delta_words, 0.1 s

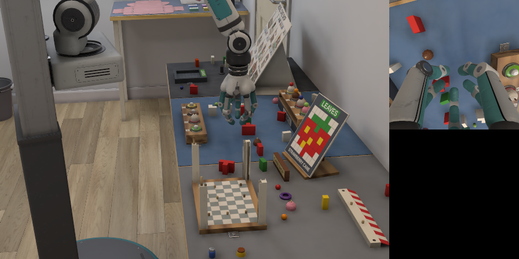R 118 676 1540, -1 100 0, -49 0 87, 35, tips 0 -25 146, 24 -7 147, 15 21 147, -15 20 147, -24 -8 147. Base. Camera 756, -1 42 91, 100 3 0

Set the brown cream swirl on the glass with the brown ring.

R right 40 down 8 near 23 ccw 2 close 1t500500501i500500500m500500500r500500500l500500500 B500500500
